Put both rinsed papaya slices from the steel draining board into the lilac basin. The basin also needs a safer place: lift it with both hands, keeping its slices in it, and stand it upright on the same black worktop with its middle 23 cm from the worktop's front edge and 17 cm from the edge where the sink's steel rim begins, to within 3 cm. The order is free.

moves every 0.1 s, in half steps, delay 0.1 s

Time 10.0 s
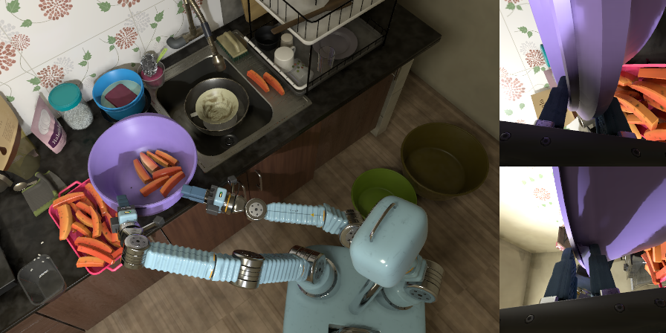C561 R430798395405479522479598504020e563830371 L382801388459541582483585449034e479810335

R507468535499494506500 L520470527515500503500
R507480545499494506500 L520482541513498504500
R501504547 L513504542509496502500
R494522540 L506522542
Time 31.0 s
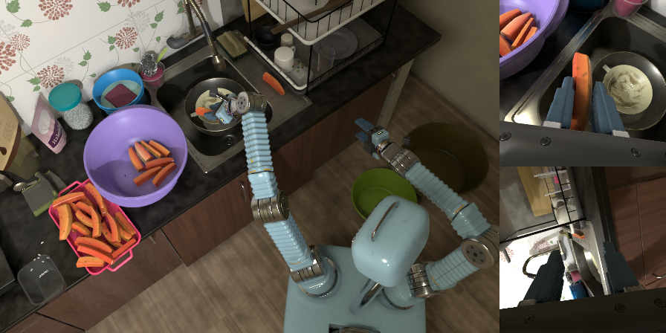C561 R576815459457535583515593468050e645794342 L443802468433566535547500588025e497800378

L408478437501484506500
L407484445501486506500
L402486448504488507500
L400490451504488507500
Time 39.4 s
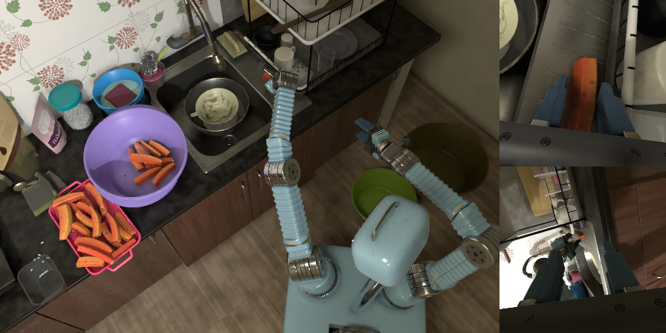C561 R576815459457536583515593468050e645794342 L502838533476572565577473558040e509822420

L485502487488496523500
L485504487487496525500
L485504487488496523500
L487502488491498518500
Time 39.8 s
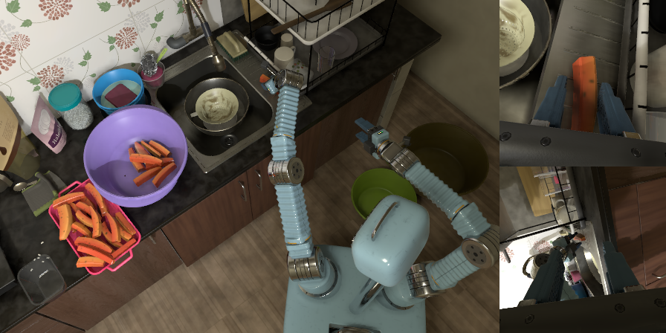C561 R576815459457536583515593468050e645794342 L499839531463573558579491561040e513823422

L492502491495498513500
L497502495
hold
L499496496
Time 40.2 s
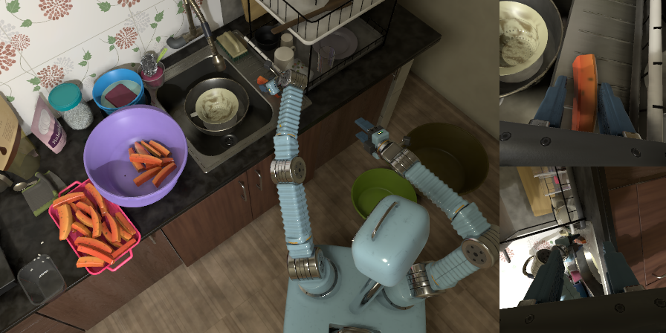C561 R576815459457535583515593468050e645794342 L497840530457572555578499562040e514823422

hold
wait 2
L502498498
L502502498
L502496498
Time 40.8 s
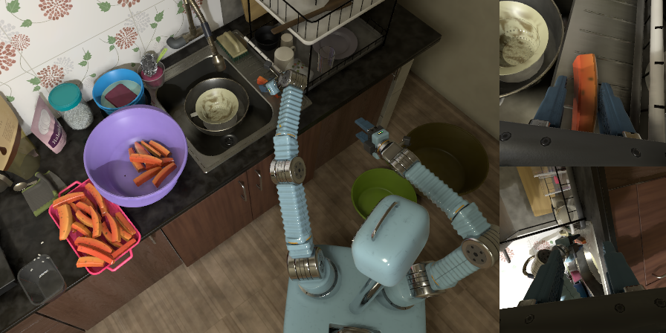C561 R576815459457535583515593468050e645794342 L497840530457572555578499562040e514823422

hold
hold
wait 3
L500496498500500500484
hold
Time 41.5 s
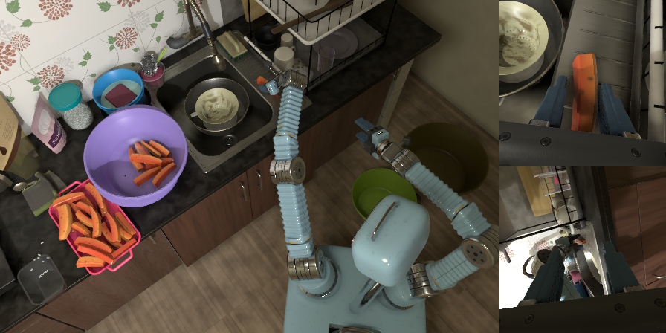C561 R576815459457535583515593468050e645794342 L497840530457572555578499562040e514823422

hold
hold
hold
hold
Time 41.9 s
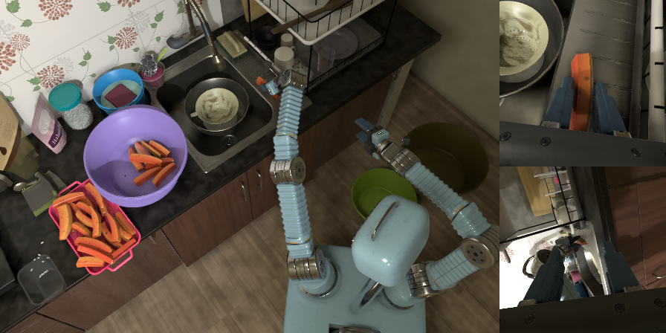C561 R576815459457535583515593468050e645794342 L497840530457572555578499562026e514823422

L507478493
L509460486
L505446475500500502500
L492442461498498502500
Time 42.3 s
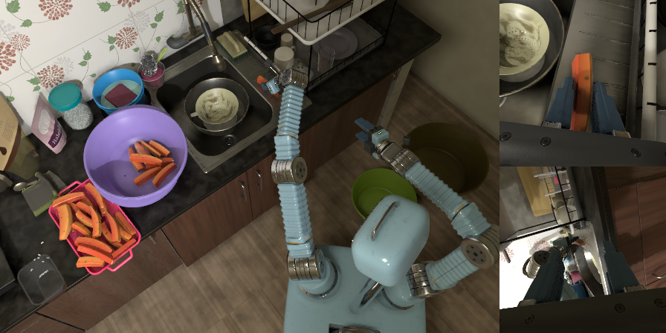C561 R576815459457536583515593468050e645794342 L498836529457572555579499562025e515823422

L468444441498494500500
L444450425500492500500
L429456418500488500500
L429458418500484500500
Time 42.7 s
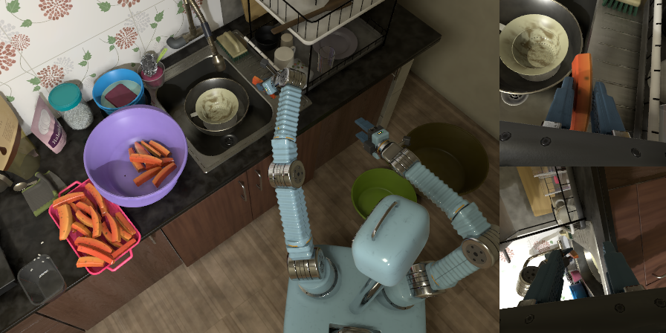C561 R576815459457535583515593468050e645794342 L489825515454571553576500565025e508812409

L427456419498482498500
L426454417498480498500
L427456419500480500500
L427456419500480500500
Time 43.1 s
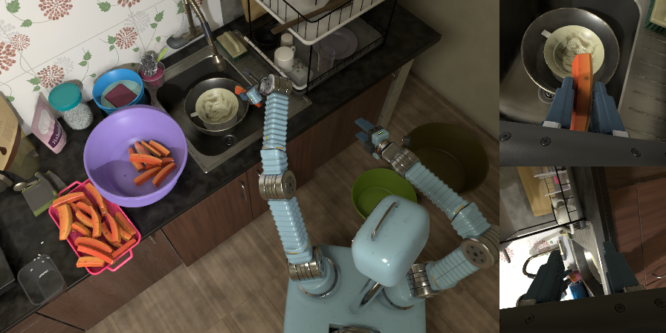C561 R576815459457535583515593468050e645794342 L474816498448572546566500575025e502806397

L429456418498482498500
L429456418498482498500
L426458417500482500500
L425460419500482500500
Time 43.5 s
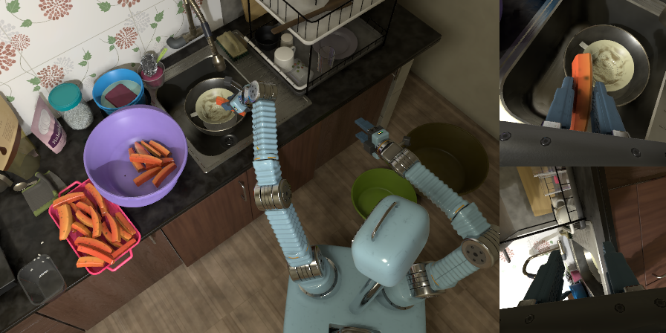C561 R576815459457535583515593468050e645794342 L458808481443573538556500583025e499803388

L423462420500482502500
L423466422500482502500
L419472422500484502500
L415476423501486504500
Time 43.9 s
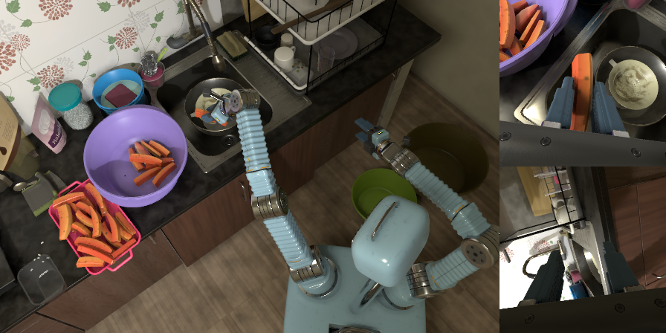C561 R576815459457535583515593468050e645794342 L444802466439572532546500589025e497801382

L413482424501486504500
L412488426501488504500
L408490429501488506500
L411492430503488505500
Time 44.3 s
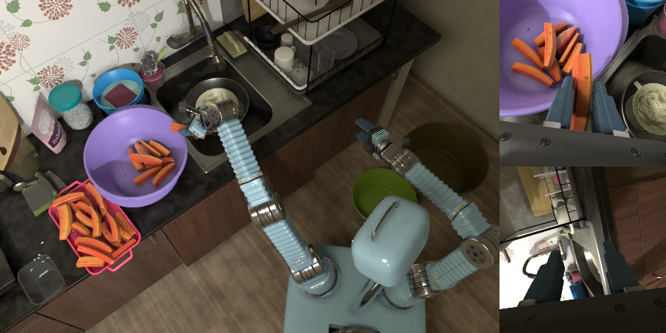C561 R576815459457535583515593468050e645794342 L425799450434571526537501593025e495801377

L411494430503488505500
L411498432501490504500
L413518440500490502500
L419544453500492498500
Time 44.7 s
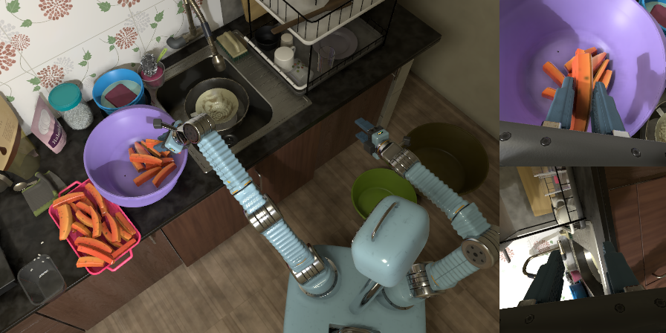C561 R576815459457535583515593468050e645794342 L403799434430568520529500596025e491802375

L434574475499496494500
L452592495498498492500
L464590505498498490500
L473580505498500492500
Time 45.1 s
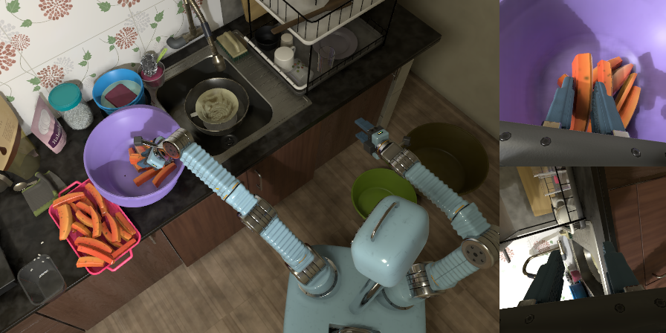C561 R576815459457535583515593468050e645794342 L389816430433572518525500597025e487804375

L478562504
L484544503
L486534503500500500500
L488528502
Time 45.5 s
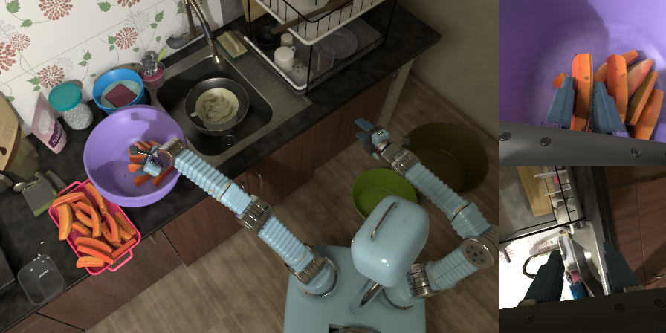C561 R576815459457535583515593468050e645794342 L384829431435574517526500597025e485806376

L494514501
hold
L502496498
hold
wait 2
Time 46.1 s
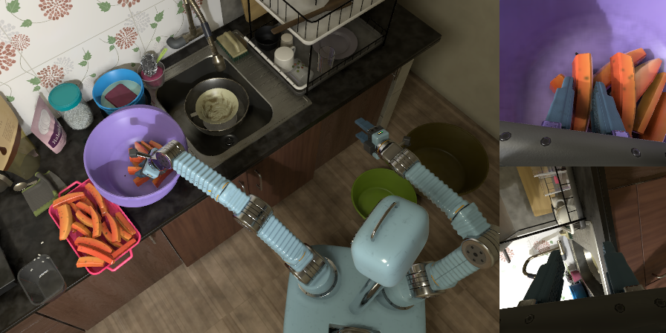C561 R576815459457536583515593468050e645794342 L383832432435574517526500597025e485806376

hold
L504494499
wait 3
L502500498
L502504498
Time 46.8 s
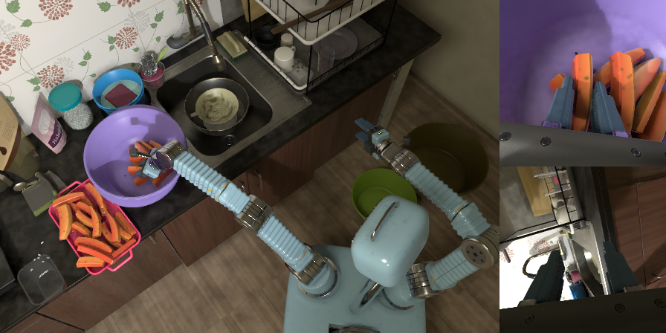C561 R576815459457536583515593468050e645794342 L383832432435574517526500597025e485806376

L502502498
L502498498500500500515
L502496498
hold
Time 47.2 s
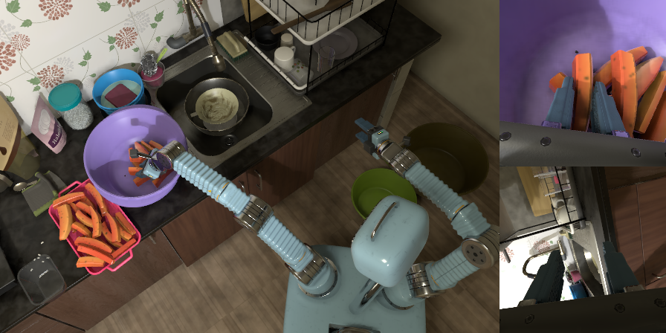C561 R576815459457536583515593468050e645794342 L383833432435574517526500597039e485806376

hold
L502492498
L509474496
L519452494
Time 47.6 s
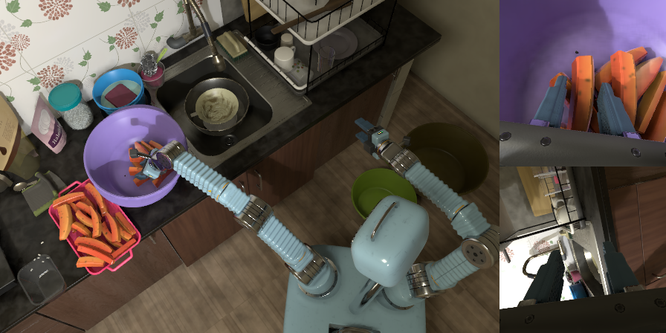C561 R576815459457536583515593468050e645794342 L384831432435574517526500597040e485806376

L533428491
L542410487
L548404484
L554406485
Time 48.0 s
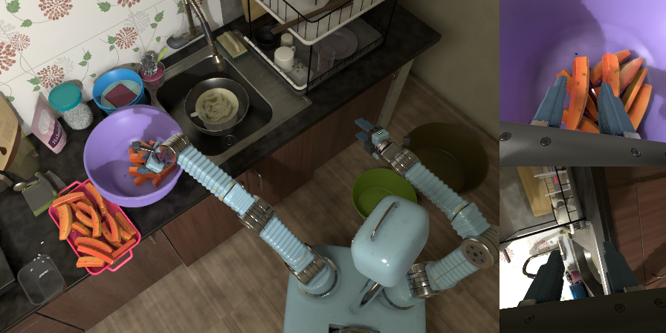C561 R576815459457535583515593468050e645794342 L390817430435574517526500597040e487804375

L562414482500502500500
L571422478500504498500
L580436472500508498500
L587450468500512498500
